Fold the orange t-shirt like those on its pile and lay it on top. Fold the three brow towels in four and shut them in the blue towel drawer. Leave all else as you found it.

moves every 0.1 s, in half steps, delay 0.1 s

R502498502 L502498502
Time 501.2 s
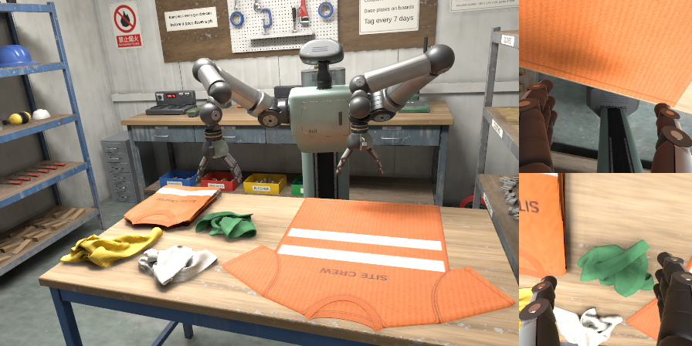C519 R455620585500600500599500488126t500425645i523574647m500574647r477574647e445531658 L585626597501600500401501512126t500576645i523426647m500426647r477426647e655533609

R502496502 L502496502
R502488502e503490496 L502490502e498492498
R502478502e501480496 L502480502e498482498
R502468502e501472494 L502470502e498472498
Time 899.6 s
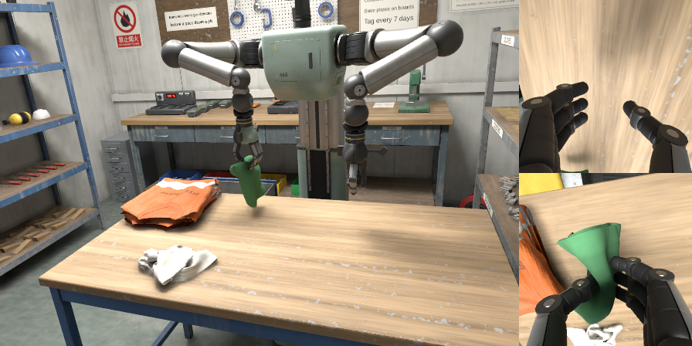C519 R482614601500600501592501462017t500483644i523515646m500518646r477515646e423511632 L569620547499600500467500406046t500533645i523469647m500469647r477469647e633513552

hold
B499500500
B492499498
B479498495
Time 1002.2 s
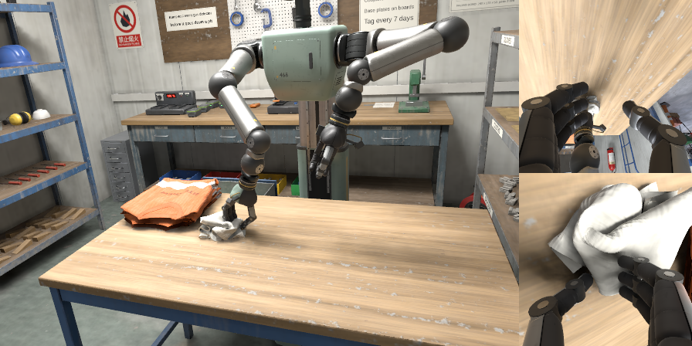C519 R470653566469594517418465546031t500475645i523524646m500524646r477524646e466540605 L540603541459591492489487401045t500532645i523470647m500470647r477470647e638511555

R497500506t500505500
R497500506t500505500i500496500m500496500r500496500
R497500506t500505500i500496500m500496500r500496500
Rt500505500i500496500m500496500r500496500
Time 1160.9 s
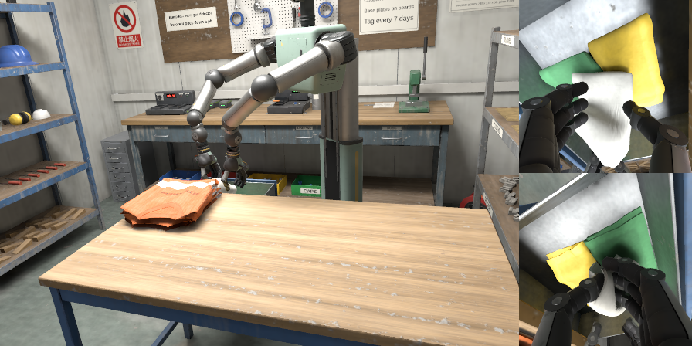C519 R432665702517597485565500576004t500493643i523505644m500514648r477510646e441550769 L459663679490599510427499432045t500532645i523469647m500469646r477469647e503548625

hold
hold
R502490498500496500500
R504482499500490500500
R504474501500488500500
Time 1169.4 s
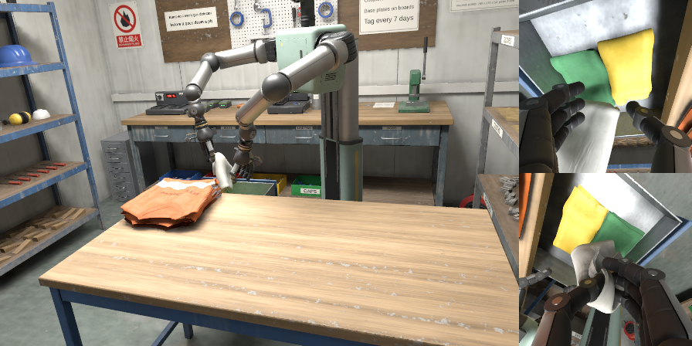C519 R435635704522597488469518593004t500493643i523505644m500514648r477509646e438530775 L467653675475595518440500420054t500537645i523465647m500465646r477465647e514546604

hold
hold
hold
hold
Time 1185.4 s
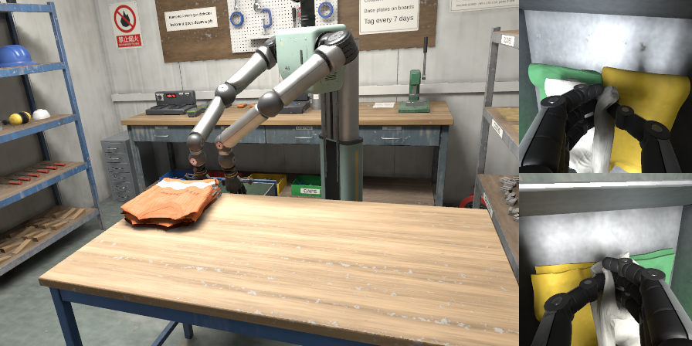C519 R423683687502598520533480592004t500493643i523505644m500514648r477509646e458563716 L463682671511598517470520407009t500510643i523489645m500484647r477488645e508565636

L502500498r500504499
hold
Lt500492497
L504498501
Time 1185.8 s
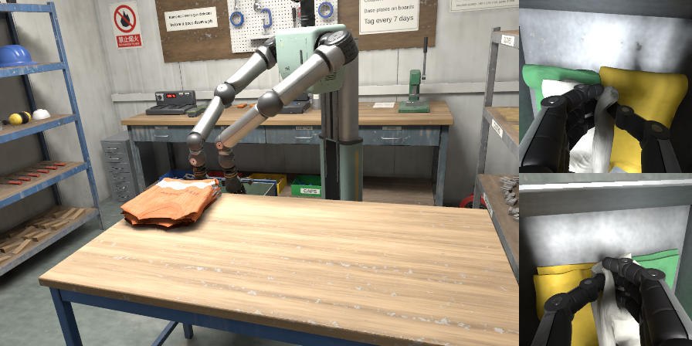C519 R423683687501598518533483593004t500493643i523505644m500514648r477509646e457563718 L463683670510598515470517406009t500510643i523489645m500484647r477488645e508565636

hold
R503496505 Li500504499
Lm500509498
R504496503 Lr500504499
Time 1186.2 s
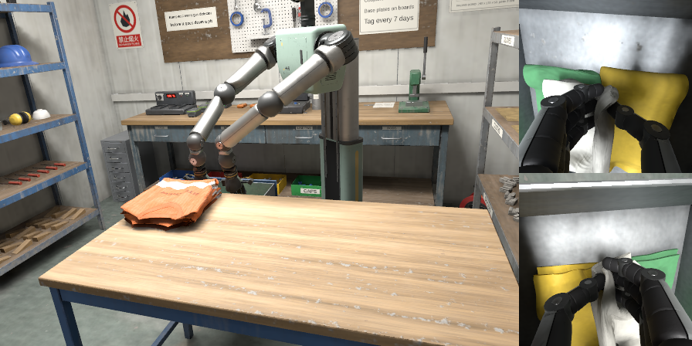C519 R423683687501598518533483593004t500493643i523505644m500514648r477509646e457563718 L463683671510598515470517406009t500510643i523489645m500484647r477489645e508565636

hold
Lm500509497r500505499
Lt500491496
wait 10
R502496500498486502500 L502498498498500502500
R502496500494474501500 L503500496494502501500
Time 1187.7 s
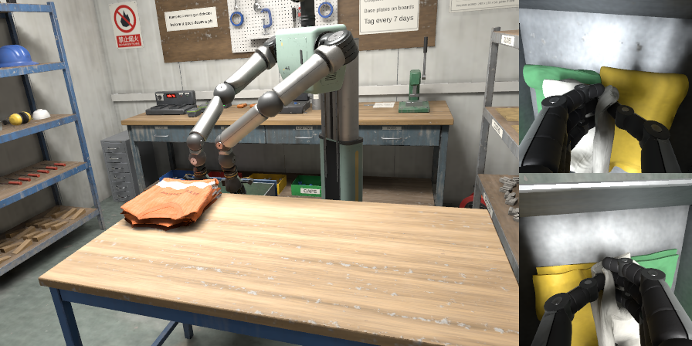C519 R423683687501598518533483593004t500493643i523505644m500514648r477509646e456563718 L463683671510598515470517406008t500510643i523490646m500484647r477489646e508565636

R500496500494468501500 L503500496493500503500
R500498500494468501500 L502498498493500503500
R500498500494470501500 L501498494493500503500
R500498498494472501500r500497499 L501500496493500503500e494494511
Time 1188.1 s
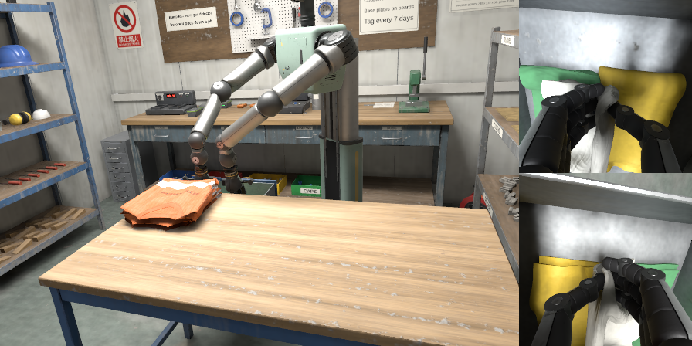C519 R422683687497599514512487598004t500493643i523505644m500514648r477509645e452560724 L463683670509599511469513406008t500510643i523490646m500484647r477489646e508565636

R500500498492482501500t500504499i500501501m500492497r500498500 L503500496491500503500
R498498498488492500500t500498501i500504502m500495498r500501501 L503498496489502504500
R498498500486498499500t500491502i500509502m500500499r500506501 L503498496487500504500t500495498i500502499m500506498r500502499
R500498498486500501500t500494502i500505502m500497499r500503501 L503500496487500504500t500501500i500498500m500503499r500499500
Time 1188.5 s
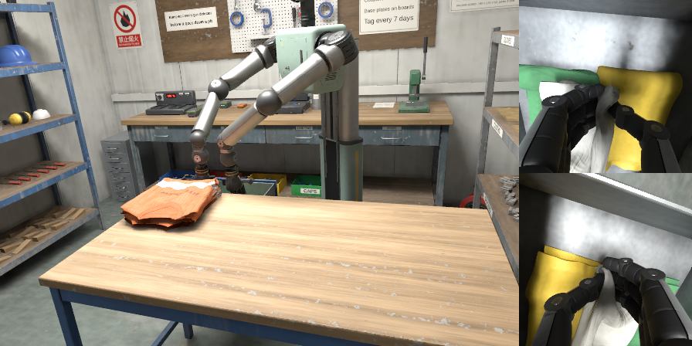C519 R422683686495600507498493600004t500492644i523506645m500514648r477509646e449558729 L462683669507600505468506405008t500511643i523490646m500485647r477489646e507563637

R500498498487500502500t500491501i500506501m500501499r500506500 L503500496487500504500t500508501i500493501m500498500r500493501
R499496496488500500500t500495500i500502500m500499499r500502500 L503500496487500504500t500505501i500496501m500501500r500497501
R499498496486500499500t500494500i500505500m500504499r500504500 L503500496487502504500t500507501i500493501m500498500r500494501e505510515
R501498496486500499500t500499500i500502500m500501500r500501500 L503500496489502506500i500498500m500500499r500496500
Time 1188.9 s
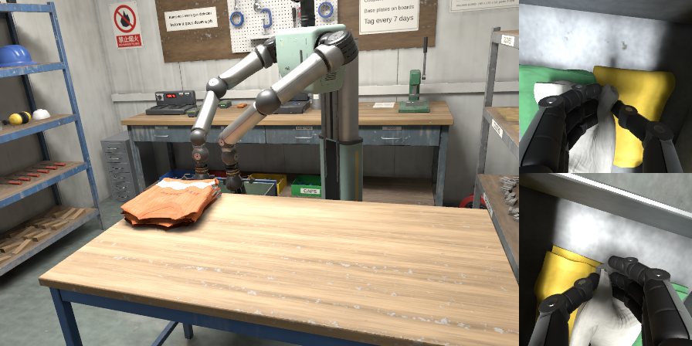C519 R421683685495600497498503600012t500484645i523513647m500513647r477514646e446558736 L462683668504600495468497405015t500516645i523485646m500483647r477485646e506563640

R500498498488500500500t500497500i500504500m500505500r500504500 L503498496487500504500t500507500i500495500m500496499r500492500
R501498496488500500500t500495500i500506500m500507500r500506500 L501498496487500504500t500508500i500493500m500492499r500489500
R500500498486502499500t500492500i500509500m500510500r500509500 L503500496487500506500i500492500m500490499r500488500
R500498498484504501500t500493500 L503502494485500505500m500491500r500489500
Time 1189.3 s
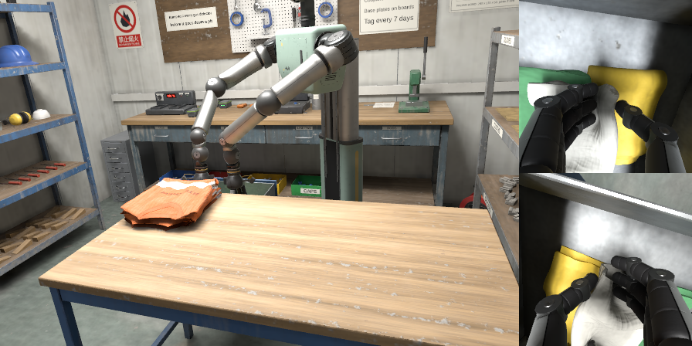C519 R420683684495599487498513599019t500481645i523517647m500517646r477518647e445558742 L462683667501599486468487406025t500523645i523481646m500480646r477479646e507565643

R499498496484506501500i500505500r500505500 L503500496485502503500i500497500m500493500e507514528
R499498496484508501500 L503500496485502505500
R499498496484508501500 L503500494485500505500r500498500
R498496498486506499500 L503498496487500506500m500500501e506510523
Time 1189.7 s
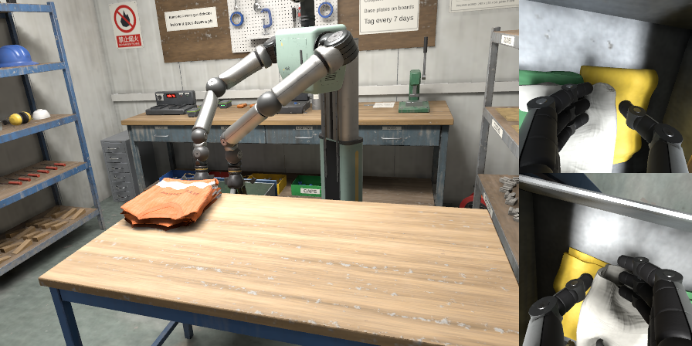C519 R420684683494597476502524597033t500474645i523524647m500525647r477525647e444559750 L462684666497597475468476409038t500527645i523475646m500471646r477470646e507567647

R500484500488506498500 L503486496491500506500r500501501
R502472500493506495500 L504474499495500507500m500502501r500502501
R501466504495506493500 L504466501497500508500m500503501r500503501e497492471
R505462505495508493500t500498500i500501500m500501500r500501500e488476520 L503462505499500508500t500502500i500497500m500501500r500502500
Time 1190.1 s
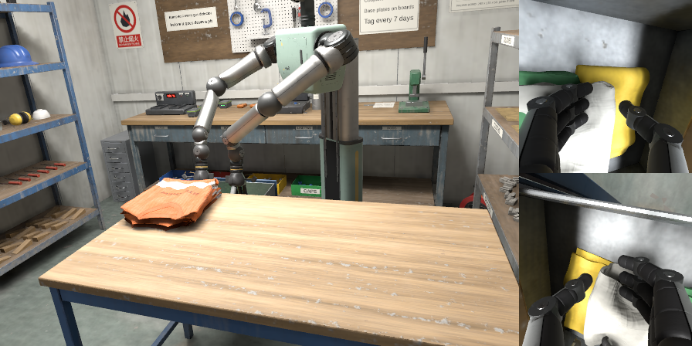C519 R419681683494595468507532594034t500474645i523525647m500525647r477525647e444558756 L462681666493595469469468411038t500527645i523475646m500471647r477470647e508567647

R507454516503510494500t500497500i500503500m500502500r500503500 L508456514505500505500
R510446522509512496500t500499500i500501500m500501500r500501500 L510448524510500502500i500498500r500501500
R511444526511512494500t500496500i500504500m500504500r500504500 L512442525513500498500t500504500i500497500m500497500r500498500
R511444528514514492500t500499500i500501500m500501500r500501500 L511442526514500499500t500502500i500499500m500499500r500499500
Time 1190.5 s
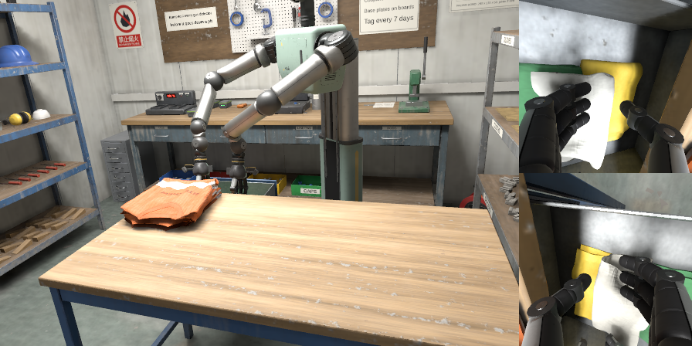C519 R420671686496595469515531594037t500472645i523527647m500527647r477527647e441551761 L462672669489595471470469410038t500528645i523473647m500473647r477472647e507564639

R511444526514514492500t500495500i500504500m500504500r500504500 L511444526514500499500t500504500i500496500m500496500r500496500
R511442526514512492500t500499500i500501500m500501500r500501500 L511444526514500499500t500501500i500499500m500499500r500499500
R511444528514512492500t500496500i500504500m500504500r500504500 L511444526514502499500t500504500i500496500m500496500r500496500e489462474
R512448525513512494500t500494500i500506500m500506500r500506500 L509448526514502499500t500506500i500495500m500495500r500495500e481448480
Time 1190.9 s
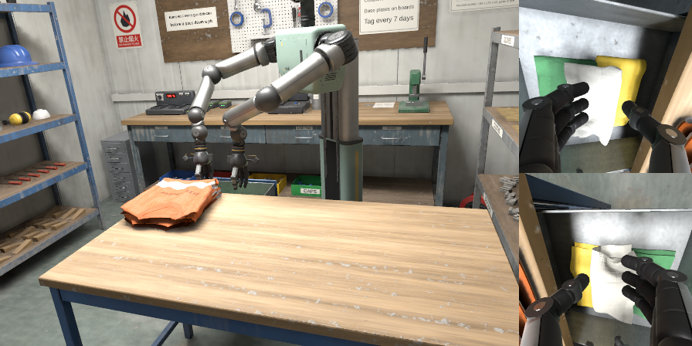C519 R422660693499598479526521594043t500469645i523529647m500529647r477529647e439543766 L465660675490598482469480407044t500531645i523470647m500470647r477470647e506559632

R509466516509508497500 L507466516i500495500e486462489
hold
hold
hold
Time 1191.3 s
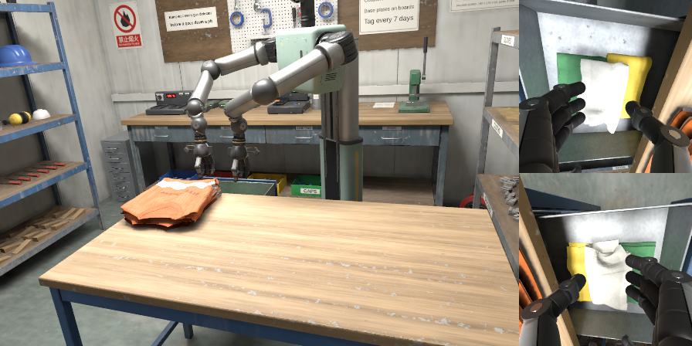C519 R424653696500599485532514594053t500464645i523534647m500535647r477535647e438539768 L466653679490599488469486406053t500536645i523466647m500466647r477465647e503552629

hold
hold
R502498498
R503500496 L504500501
hold
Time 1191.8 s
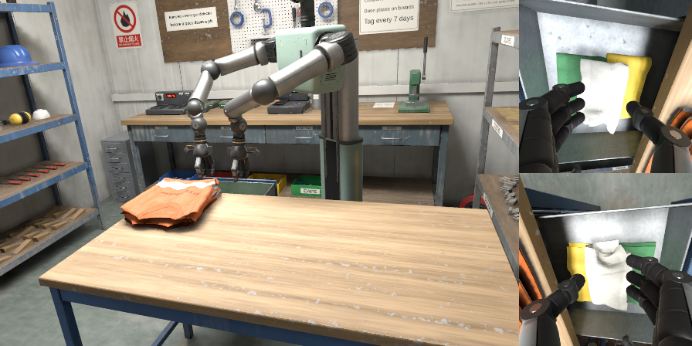C519 R424653696500599485532514594054t500463645i523535647m500535647r477535647e438539767 L466653679491599488469486406054t500537645i523465647m500465647r477465647e503552629

hold
L502498498
hold
R509496508 L505492497502502498500
R517494517495500503500 L508484491505504497500e499482484
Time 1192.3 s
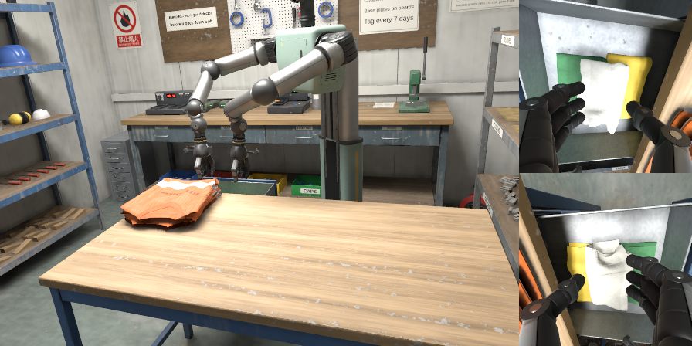C519 R424653696500599485532514594054t500463645i523535647m500535647r477535647e438540767 L466653679491599488469486406054t500537645i523465647m500465647r477465647e503552629

R527492529493500505500 L511474486505506497500e496468475
R535490541493500505500 L515466484505508497500e495458473
R540488546493500505500 L518462481505508497500e495450471
R544488549493500505500 L518458477505508495500e500452465
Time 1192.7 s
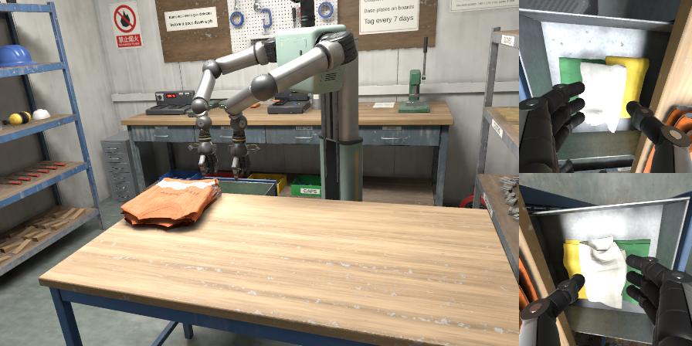C519 R429652702498598481532519593054t500463645i523535647m500535647r477535647e439539777 L468648676493599492464489407054t500537645i523465647m500465647r477465647e503546624

R545488553493500505500 L519456473505508495500e507464461
R547488553493500505500 L519456473505508495500e509462461
R549490554495500505500 L521456471505508495500e506450467
R547492553495500505500 L524460470505508495500e511452463
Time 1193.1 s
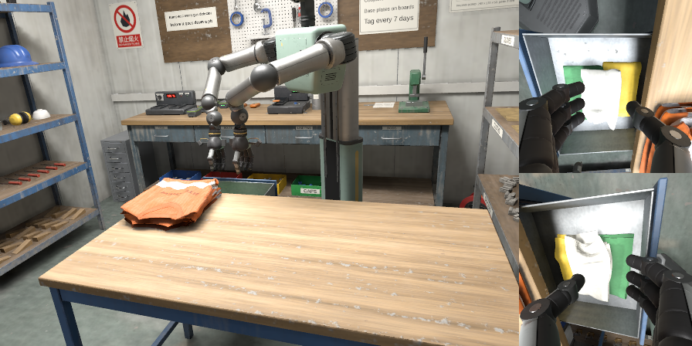C519 R438649713494597476531525592054t500463645i523535647m500535647r477535647e445537793 L472639671496600496458494409054t500537645i523465647m500465647r477465647e504537616

R544492549493500505500 L524464468505508495500e515464464
R542494546493502503500 L524468466505508495500
R540498540493500503500 L525474462503508496500i500499500m500499500r500499500
R538504535491500504500 L529480454500508498500
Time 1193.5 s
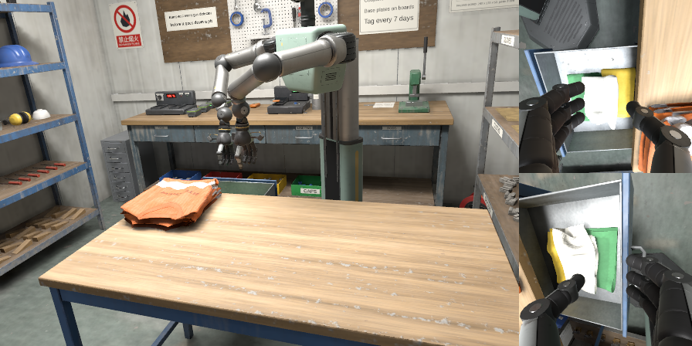C519 R447648724491596472531530590054t500463645i523535647m500535647r477535647e453535806 L477631665499600499453499412054t500537645i523465647m500465647r477465647e507528607

R539510533489500504500 L532482447500508500500
R539516533489500502500 L536482437500510500500
R537520533491500503500 L540484428500510500500t500501500i500499500m500499500r500499500
R537526531491500504500 L543486420500508500500
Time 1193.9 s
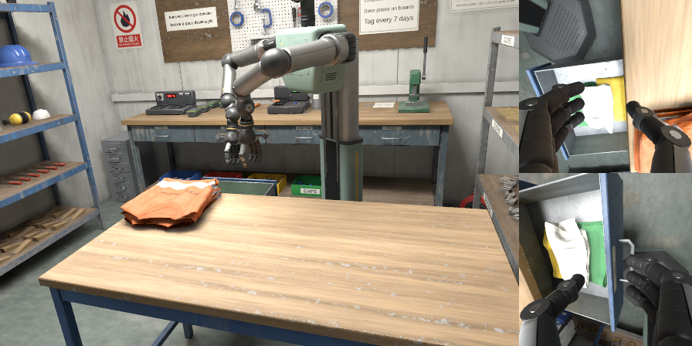C519 R455650731489593465530537588054t500463645i523535647m500535647r477535647e461534816 L483627654500600500447500415055t500537645i523464647m500465647r477464647e515524596

R533530528489500504500 L546486415500508500500e566478441
R532532526489500504500 L546486413500510500500e572474442
R527532521489500504500 L546486413500510500500t500501500i500499500m500499500r500499500
R523530516491500504500 L546488415500510500500
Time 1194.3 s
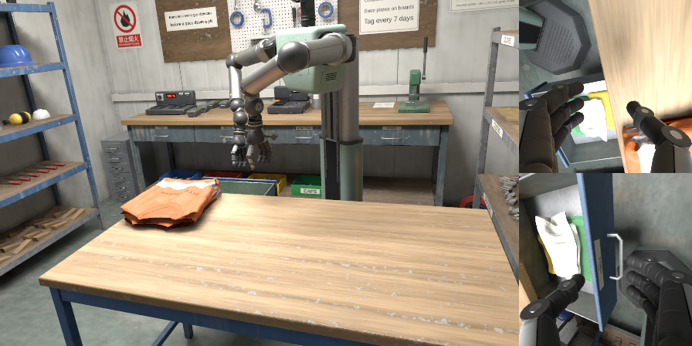C519 R462657738486590459529544585054t500463645i523535647m500535647r477535647e466536821 L493624636500600500441500419056t500538645i523464646m500464647r477464647e530519583

R518532511491500504500t500501500i500499500m500499500r500499500 L544488416498508500500
R515536507491500503500t500505499i500497500m500498500r500498500 L541490420498508500500
R513540506491500503500t500502500i500498500m500499500 L536490427500510500500t500501500i500499500m500499500r500499500
R511540504493500503500t500504500i500496500m500496500r500496500 L534492437500510500500
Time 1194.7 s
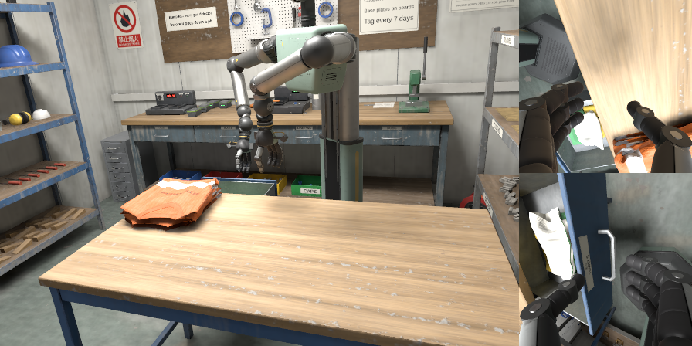C519 R466664741484587453528550582053t500464645i523534647m500535647r477535647e466540819 L502622618500600500436500423057t500538645i523463646m500463647r477463647e549517573

R509538504493500503500t500503500i500498500m500498500r500498500 L530494448500508500500t500502500e549490487
R508530503493500503500t500501500m500499500 L522494459500508500500i500499500m500499500r500499500
R506520503493500503500t500503500i500496500m500497500r500496500 L515494472498508500500
Ri500498500m500498500r500498500
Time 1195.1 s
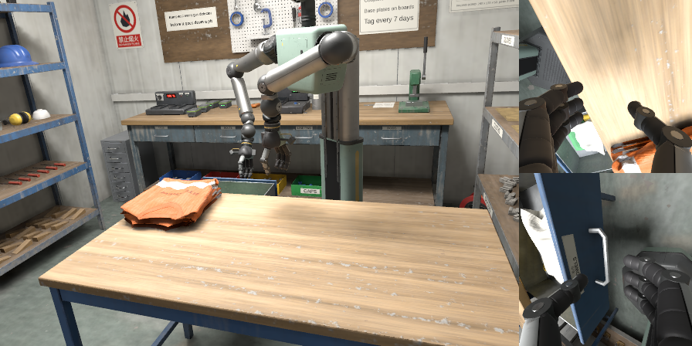C519 R467672741483584448526555579047t500468645i523532647m500532647r477532647e465547816 L508621607499600501431500428059t500539645i523463646m500463647r477463647e561515569

Rt500507498i500496499m500496499r500496499
Rt500502500i500498500m500498500r500498500
Rt500502500i500498500r500498500
Rt500499501m500499500
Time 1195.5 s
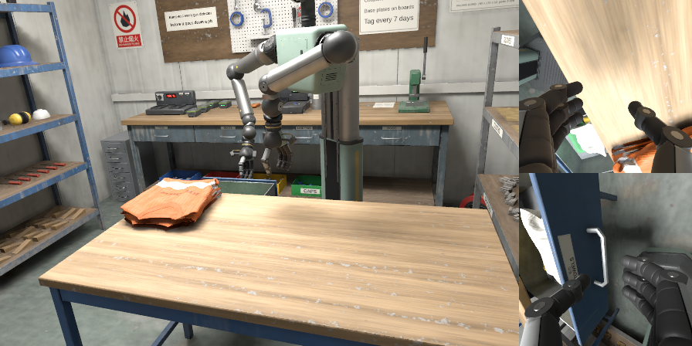C519 R468673741482583447526556578040t500472644i523528646m500529646r477529646e465548816 L508620605500600500429500429060t500540645i523462646m500462647r477462647e562515569

Rm500499500
R500500500
hold
R500498500i500501500
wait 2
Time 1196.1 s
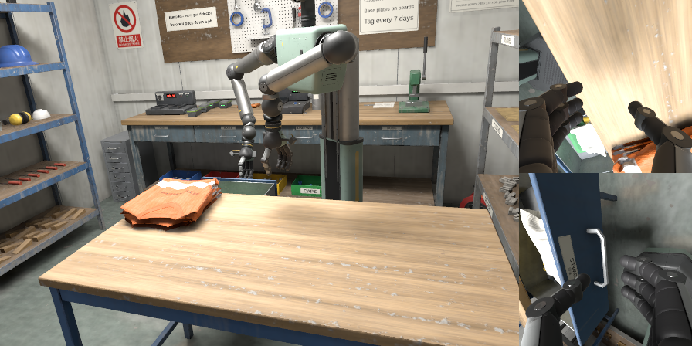C519 R467673741482583447526556578040t500471645i523528647m500528646r477528647e465548815 L508620605500600500429500429060t500540645i523462646m500462647r477462647e562515569

R501506494t500501500i500499500m500499500r500499500
R500516488498500500500t500504499i500498500r500498500
R499524482496500501500t500510497i500494499m500495499r500495499
R498526477t500503500i500497500m500497500r500497500
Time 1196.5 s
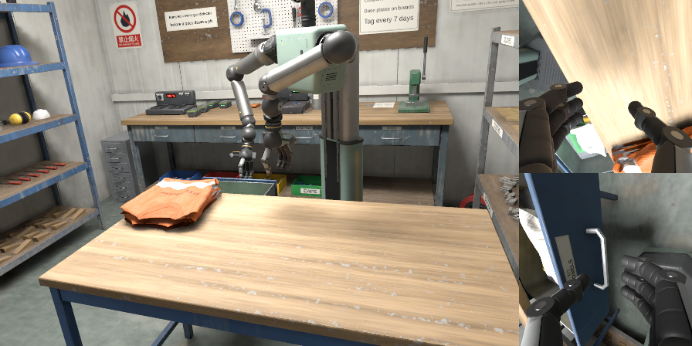C519 R467676740482582446526557578038t500472645i523527647m500528646r477527647e464550814 L508620605500600500429500429060t500540645i523462646m500462647r477462647e562515569

R498526475498500502500t500501500m500499500r500499500
R496528477t500505499i500497499m500497499r500497499
R495528481t500499501i500499500m500498500r500499500
R497528481498500500500t500502500i500498500r500498500
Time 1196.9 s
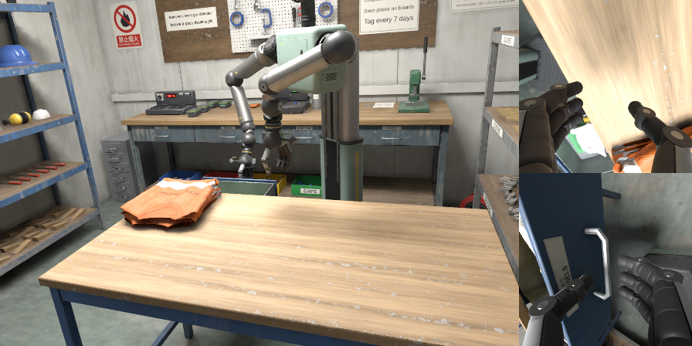C519 R466682734481581445526558577030t500477644i523523646m500524646r477524646e463557809 L508620605500600500429500429060t500540645i523462646m500462647r477462647e562515569

R497526481t500497501i500501501m500500501r500500501
R493526481t500499501i500500501
R495522483m500499500
R498516487m500499500
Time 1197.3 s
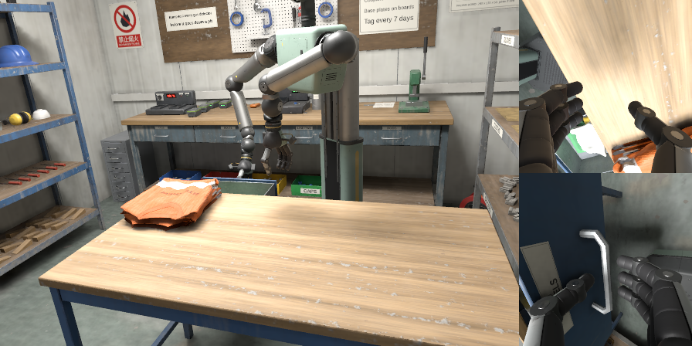C519 R464688730482581444526559576030t500476645i523524647m500524647r477523647e463562804 L508620605500600500429500429060t500540645i523462646m500462647r477462647e562515569

hold
Rt500497501
Rt500500501i500497500m500499500r500498500
Rt500499500i500498499m500500501r500499500
Rt500505499i500495499m500497500r500496499
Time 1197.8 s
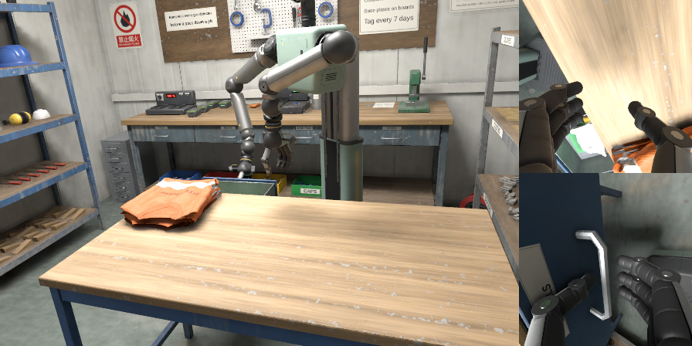C519 R464690730482581444526559576027t500479644i523523647m500523646r477523647e463564802 L508620605500600500429500429060t500540645i523462646m500462647r477462647e562515569

R501500496t500512496i500492498m500493498r500493498
R500500498t500516494i500490497m500490497r500490497
Rt500522490i500487496m500487496r500487496
Rt500521490i500487496m500487496r500487496
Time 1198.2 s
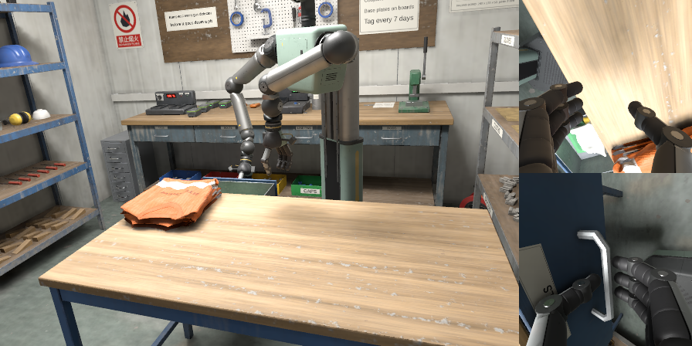C519 R464690729482581444526559576012t500488642i523515645m500517645r477517645e462565802 L508620605500600500429500429060t500540645i523462646m500462647r477462647e562515569

Rt500489505i500504502m500503502r500504502
Rt500485507i500508504m500505503r500506504
Rt500482508i500509504r500508504
Rt500491504r500503502
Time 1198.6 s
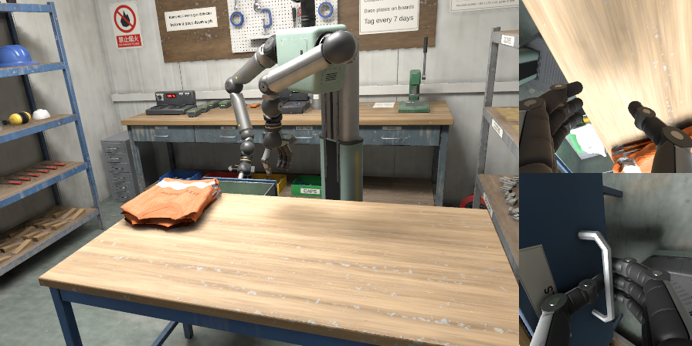C519 R464690729482581444526559577006t500490642i523512645m500514645r477513645e462564802 L508620605500600500429500429060t500540645i523462646m500462647r477462647e562515569

R502498500t500499501i500499500m500500501r500499500
Ri500499500r500499500
Rt500508497i500496499m500497499r500496499
Rt500517493i500491497m500492497r500492497
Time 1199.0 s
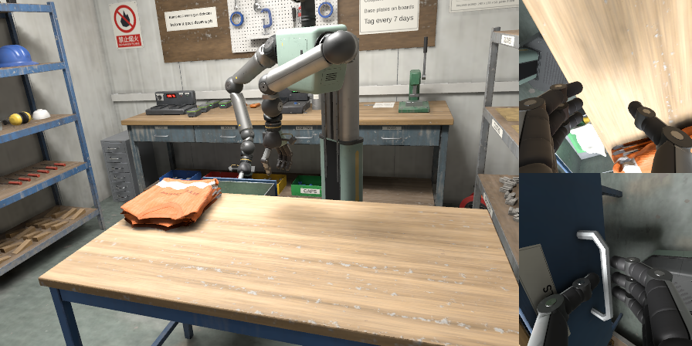C519 R464690729482581444526559577014t500483645i523514647m500515647r477515647e463564802 L508620605500600500429500429060t500540645i523462646m500462647r477462647e562515569

Rt500501500i500499500m500498500r500499500
Rt500501500i500499500m500499500r500499500
Rt500504498i500497499m500497499r500497499
Rt500499502i500499501m500499501r500499501
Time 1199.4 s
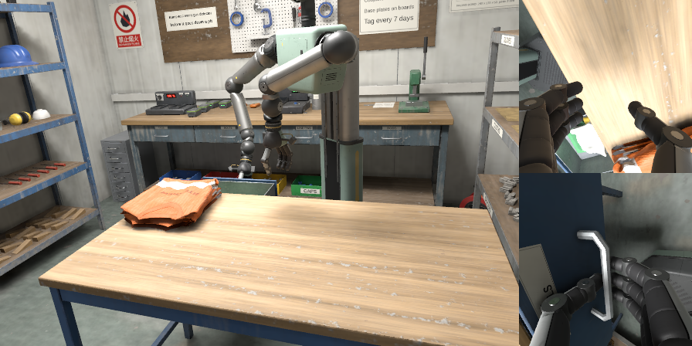C519 R464690729482581444526559577004t500490643i523511646m500511646r477511646e462564802 L508620605500600500429500429060t500540645i523462646m500462647r477462647e562515569

Rt500501502i500497501m500497501r500497501
Ri500498501
Rt500502501i500496500m500496500r500496500
Rt500504500i500496500m500495500r500495500
Rt500510496i500495498m500494498r500495498
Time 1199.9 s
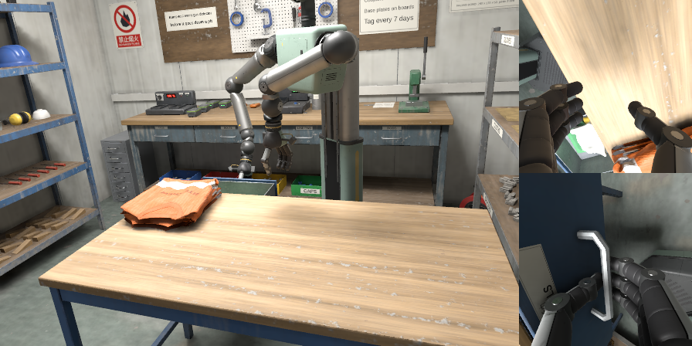C519 R464690729482581444526559577000t500491645i523507646m500508647r477508647e462564802 L508620605500600500429500429060t500540645i523462646m500462647r477462647e562515569

Rt500521489i500489495m500488495r500489495
Rt500516491i500492496m500490495r500492496
hold
Rt500523485i500490495m500483492r500490495
